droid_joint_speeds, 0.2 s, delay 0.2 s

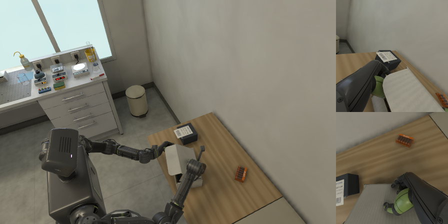R joints 61 14 -46 68 55 -78 89, 626 -16 982, -10 77 -63, 70 -40 -59, 31, tips 16 15 124, 15 79 125, 6 44 72, -10 40 63, -21 39 57. L joints 27 25 -47 107 -25 -71 139, 583 124 954, 79 -44 -43, -49 -87 0, 8, tips 16 -31 125, 15 -63 125, 7 -43 73, -10 -42 63, -22 -41 57. Torso joints 462. Base. Camera 266 -598 2106, 25 66 -71, 91 -41 -5

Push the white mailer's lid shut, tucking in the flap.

[0.01, 0.00, 0.00, 0.00, 0.00, -0.01, 0.00, 0.50, 0.000, 0.000, 0.000, 0.003, -0.009, 0.000, 0.000, 0.000, 0.000, 0.000, 0.000, 0.000, 0.000, 0.000, 0.000, -0.19, 0.42, 0.03, 0.58, 0.16, -0.12, -0.08, 0.75, 0.000, 0.040, 0.000, 0.001, -0.045, 0.000, 0.000, 0.000, 0.000, 0.000, 0.000, 0.000, 0.000, 0.000, 0.000, -0.004, 0.000, 0.000, 0.00]
